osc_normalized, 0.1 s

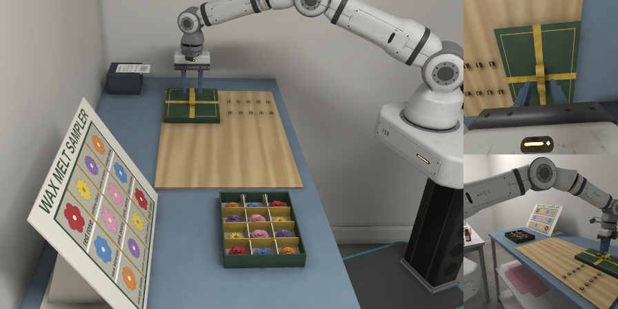R 613 -473 74, -1 1 -100, 95 -32 -1, 39. Base. Camera 1108 925 721, -36 -78 -51, -92 40 4

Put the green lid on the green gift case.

[-0.001, 0.000, -0.046, 0.000, 0.000, 0.000, 0.30, 0.000, 0.000, 0.000]
